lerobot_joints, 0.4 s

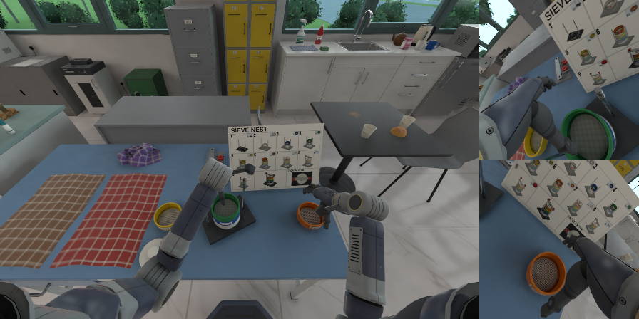R joints 60 11 -40 105 25 -80 -27, 457 -290 882, 0 0 -100, 98 21 0, 96, tips 15 -28 114, 21 121 114, 4 122 115, -13 123 112, -29 119 91. L joints -7 28 -24 99 -15 -98 41, 508 76 953, 0 0 -100, -96 -27 0, 96, tips 15 25 116, 21 -118 116, 4 -119 117, -13 -120 114, -28 -113 95. Torso joints 631. Base. Head 0 45. Camera 115 -1 1495, 71 0 -71, 0 -100 0
{"right_j1.pos": 59.8, "right_j2.pos": 10.8, "right_j3.pos": -40.3, "right_j4.pos": 105.1, "right_j5.pos": 25.1, "right_j6.pos": -80.2, "right_j7.pos": -27.0, "right_grip.pos": 100, "right_thumb_x.pos": 15.0, "right_thumb_y.pos": -27.8, "right_thumb_z.pos": 113.7, "right_index_x.pos": 21.4, "right_index_y.pos": 121.4, "right_index_z.pos": 114.0, "right_middle_x.pos": 4.1, "right_middle_y.pos": 122.4, "right_middle_z.pos": 115.2, "right_ring_x.pos": -12.9, "right_ring_y.pos": 122.9, "right_ring_z.pos": 111.7, "right_little_x.pos": -28.7, "right_little_y.pos": 118.8, "right_little_z.pos": 90.6, "left_j1.pos": -6.6, "left_j2.pos": 27.6, "left_j3.pos": -24.5, "left_j4.pos": 99.3, "left_j5.pos": -15.3, "left_j6.pos": -98.0, "left_j7.pos": 41.1, "left_grip.pos": 100, "left_thumb_x.pos": 14.9, "left_thumb_y.pos": 25.0, "left_thumb_z.pos": 115.7, "left_index_x.pos": 21.0, "left_index_y.pos": -118.3, "left_index_z.pos": 116.3, "left_middle_x.pos": 4.2, "left_middle_y.pos": -119.2, "left_middle_z.pos": 117.2, "left_ring_x.pos": -12.8, "left_ring_y.pos": -119.6, "left_ring_z.pos": 113.8, "left_little_x.pos": -27.6, "left_little_y.pos": -113.4, "left_little_z.pos": 95.5, "t1.pos": 630.8, "forward.pos": 0.0, "left.pos": 0.0, "turn_left.pos": 0.0, "pan.pos": 0.1, "tilt.pos": 45.0}

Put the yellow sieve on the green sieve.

{"right_j1.pos": 59.9, "right_j2.pos": 10.8, "right_j3.pos": -40.2, "right_j4.pos": 105.3, "right_j5.pos": 25.1, "right_j6.pos": -80.4, "right_j7.pos": -26.9, "right_grip.pos": 100, "right_thumb_x.pos": 15.1, "right_thumb_y.pos": -27.2, "right_thumb_z.pos": 114.2, "right_index_x.pos": 21.3, "right_index_y.pos": 120.9, "right_index_z.pos": 114.5, "right_middle_x.pos": 4.1, "right_middle_y.pos": 122.0, "right_middle_z.pos": 115.3, "right_ring_x.pos": -12.8, "right_ring_y.pos": 123.0, "right_ring_z.pos": 111.6, "right_little_x.pos": -28.9, "right_little_y.pos": 118.5, "right_little_z.pos": 91.2, "left_j1.pos": 2.9, "left_j2.pos": 28.3, "left_j3.pos": -20.6, "left_j4.pos": 97.8, "left_j5.pos": -10.2, "left_j6.pos": -92.8, "left_j7.pos": 30.5, "left_grip.pos": 100, "left_thumb_x.pos": 14.9, "left_thumb_y.pos": 25.2, "left_thumb_z.pos": 115.6, "left_index_x.pos": 20.9, "left_index_y.pos": -118.2, "left_index_z.pos": 116.3, "left_middle_x.pos": 4.2, "left_middle_y.pos": -119.1, "left_middle_z.pos": 117.5, "left_ring_x.pos": -12.7, "left_ring_y.pos": -119.3, "left_ring_z.pos": 113.7, "left_little_x.pos": -28.4, "left_little_y.pos": -116.2, "left_little_z.pos": 92.6, "t1.pos": 630.2, "forward.pos": 0.0, "left.pos": 0.0, "turn_left.pos": 0.0, "pan.pos": 0.1, "tilt.pos": 45.0}
